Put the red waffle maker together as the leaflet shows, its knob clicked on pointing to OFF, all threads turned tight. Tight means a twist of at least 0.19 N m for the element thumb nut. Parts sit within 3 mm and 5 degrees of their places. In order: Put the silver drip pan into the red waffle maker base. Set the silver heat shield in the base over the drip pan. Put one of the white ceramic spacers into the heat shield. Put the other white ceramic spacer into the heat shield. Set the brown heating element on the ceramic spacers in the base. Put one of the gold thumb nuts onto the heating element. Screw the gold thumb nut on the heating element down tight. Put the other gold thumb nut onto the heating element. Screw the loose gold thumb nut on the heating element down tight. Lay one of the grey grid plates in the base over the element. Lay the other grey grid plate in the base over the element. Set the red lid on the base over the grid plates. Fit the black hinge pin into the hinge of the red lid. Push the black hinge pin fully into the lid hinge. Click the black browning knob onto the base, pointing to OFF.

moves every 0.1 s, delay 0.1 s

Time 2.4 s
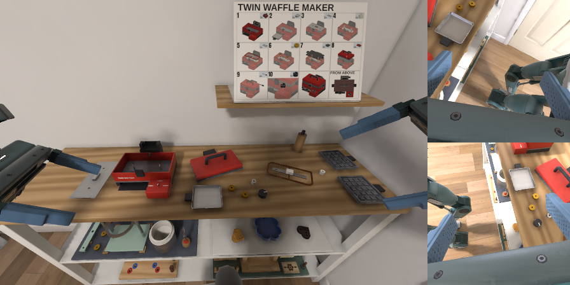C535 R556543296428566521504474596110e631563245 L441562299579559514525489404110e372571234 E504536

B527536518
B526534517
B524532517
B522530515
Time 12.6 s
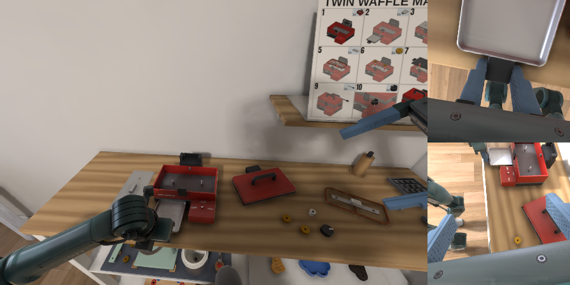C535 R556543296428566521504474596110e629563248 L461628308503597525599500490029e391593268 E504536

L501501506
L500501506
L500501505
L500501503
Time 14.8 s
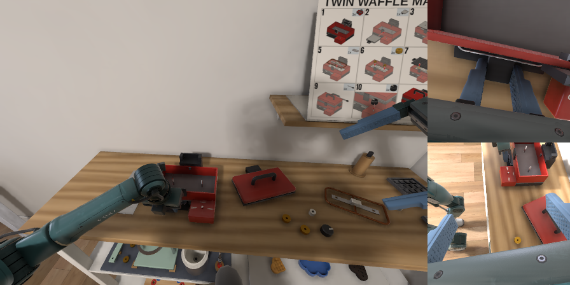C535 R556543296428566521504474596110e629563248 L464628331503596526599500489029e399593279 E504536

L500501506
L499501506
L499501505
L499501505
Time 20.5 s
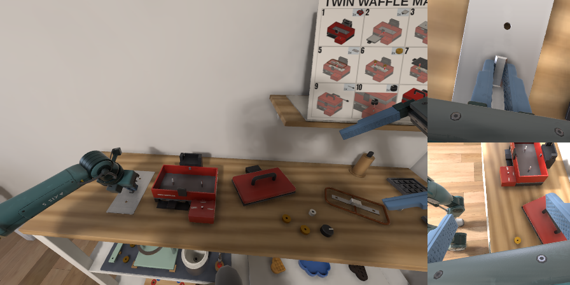C535 R557543296428566521504474596110e629563248 L422629354504593537600500491013e380578269 E504536

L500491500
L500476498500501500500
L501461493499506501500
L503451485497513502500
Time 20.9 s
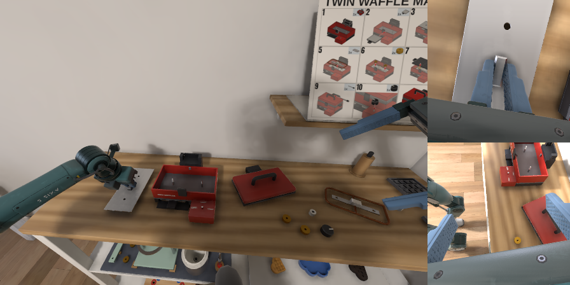C535 R557543296428566521504474596110e629563248 L422622353504593537599500489014e379576269 E504536

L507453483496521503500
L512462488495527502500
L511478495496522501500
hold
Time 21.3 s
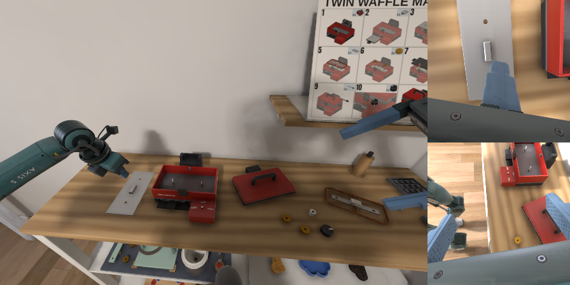C535 R556543296428566521504474596110e629563248 L426603347512595529591502458000e376568271 E504536

L501500500
hold
L500501500500499500536
L498505502501494500500
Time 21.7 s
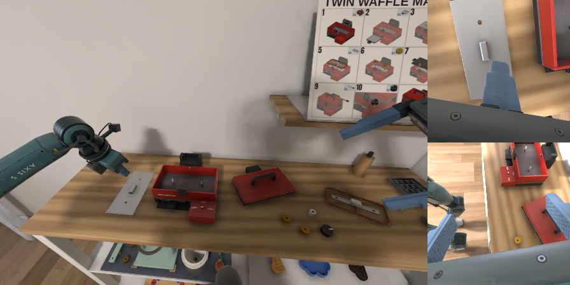C535 R557543296428566521504474596110e629563248 L426603347513595528589502454000e377568272 E504536

L495510504502488499500
L492518506503481498500
L490524507504477498500
L492527507503481498500
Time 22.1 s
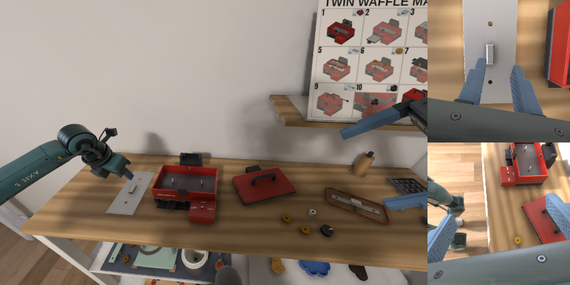C535 R557543296428566521504474596110e629563248 L423610350506594535598501479036e377570269 E504536

L495525506502488499500
L498516503
L500505501501499500500
L500500500
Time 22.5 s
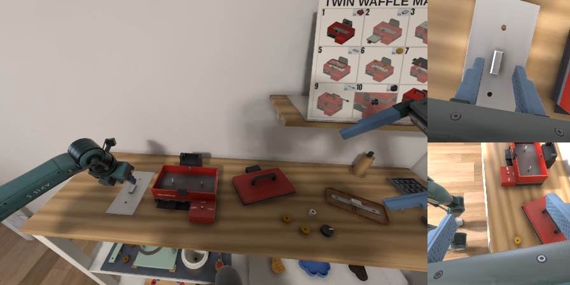C535 R557543296428566521504474596110e629563248 L422617351504593537599500490036e378573269 E504536

hold
hold
hold
L500513502
L501526504
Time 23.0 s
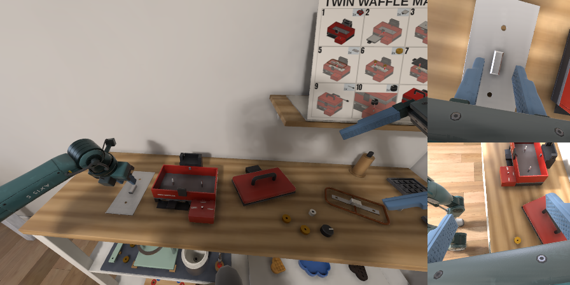C535 R557543296428566521504474596110e629563248 L422617352504593538599500490036e377573269 E504536

L501529504
L500522503
L500513501500500500500
hold
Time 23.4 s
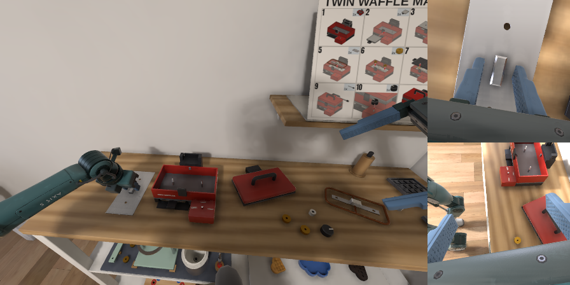C535 R557543296428566521504474596110e629563248 L422629353504593537599500490036e380577268 E504536

hold
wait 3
L500499501
hold
hold
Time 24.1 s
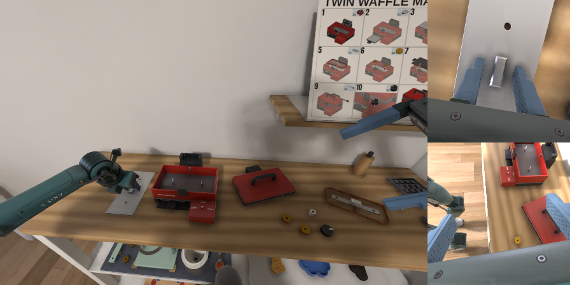C535 R557543296428566521504474596110e629563248 L422629353504593537599500490036e380577269 E504536

hold
L500500500500500500464
hold
hold
hold
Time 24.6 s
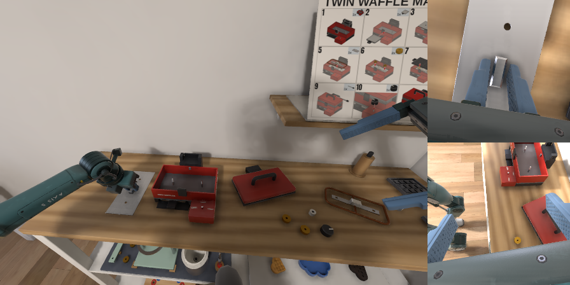C535 R557543296428566521504474596110e629563248 L422629353504593537599500490017e380577269 E504536

hold
hold
L500491500
L501476500500501500500
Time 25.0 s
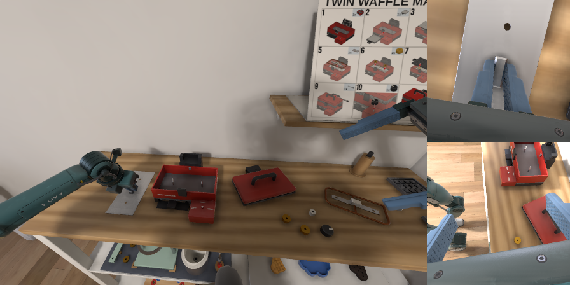C535 R557543296428566521504474596110e629563248 L422629353504593537599500490013e380577269 E504536

L506460501499507501500
L513450502497517503500
L518450503496524505500
L521459504495529505500
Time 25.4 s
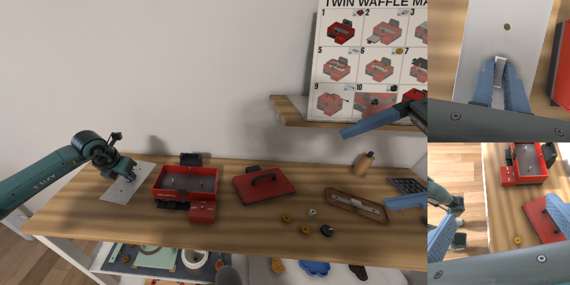C535 R557543296428566521504474596110e629563248 L426610354507594534596503473013e380573273 E504536

L522470504495531503500
L522478504496532502500
L522484504497532501500
L523488503497532500500
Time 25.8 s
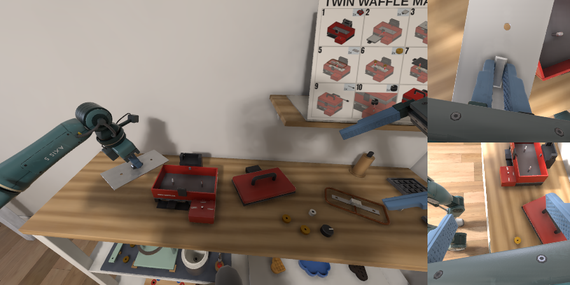C535 R556543296428566521504474596110e629563248 L435598355515597521573504431013e385569284 E504536

L526490502498532499500
L531494501499531497500
L539499499500531495500
L548505496501530494500
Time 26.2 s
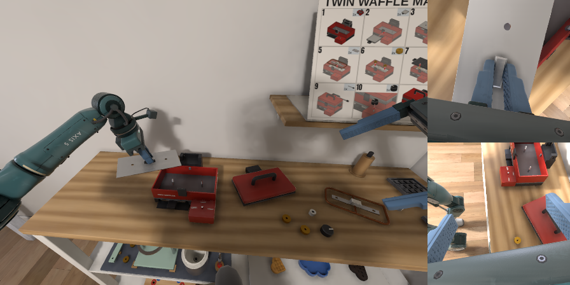C535 R557543296428566521504474596110e629563248 L448595356525596508533500405013e392568292 E504536

L554511493501527494500
L557518491501521493500
L548522491501514494500
L530525494501508496500
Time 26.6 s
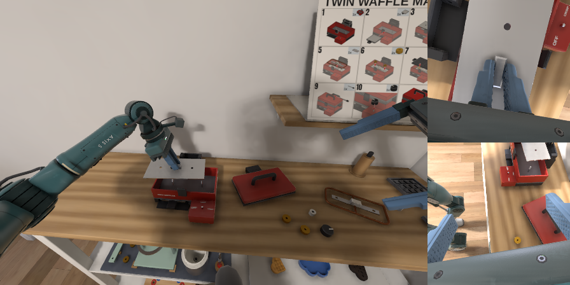C535 R556543296428566521504474596110e629563248 L472601352536593498496499400013e403572299 E504536

L513520497
L504510499
L501502500500500500500
hold
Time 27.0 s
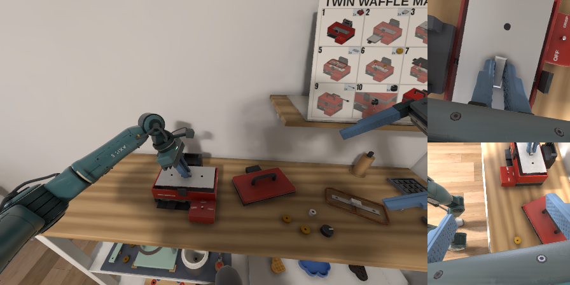C535 R557543296428566521504474596110e629563248 L477608351538592497491501400013e407577299 E504536

hold
L499506500500501501500
L498512500499501502500
L499509500
